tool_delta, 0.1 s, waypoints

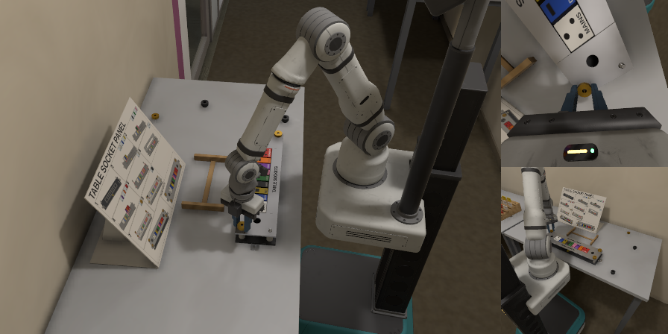R -8 1083 931, 0 100 0, 83 0 -55, 25. Base. Camera 1145, 1 68 73, 100 -1 0

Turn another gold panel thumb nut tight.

R500500500500500465510 B500500500
